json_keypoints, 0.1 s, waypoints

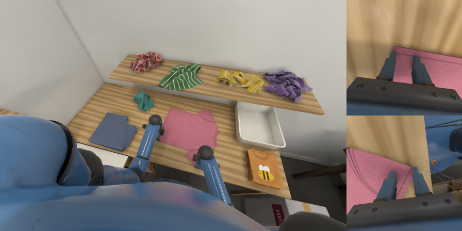R 316 -94 801, 0 0 -100, -100 9 0, 36. L 437 210 801, 0 -1 -100, 100 -9 0, 36. Base. Camera 100 18 1610, 56 14 -82, 24 -97 0
{"right": {"points": [316.6, -94.0, 921.3, 344.2, -96.5, 801.3, 288.5, -91.5, 801.4]}, "left": {"points": [437.3, 210.3, 921.3, 465.2, 207.2, 801.3, 409.4, 212.2, 801.3]}, "base": [0.0, 0.0, 0.000]}

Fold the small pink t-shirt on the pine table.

{"right": {"points": [316.6, -94.0, 919.4, 344.3, -96.5, 799.4, 288.6, -91.5, 799.5]}, "left": {"points": [437.4, 210.3, 919.9, 465.3, 207.2, 799.9, 409.5, 212.1, 799.9]}, "base": [-0.5, -0.9, -0.001]}
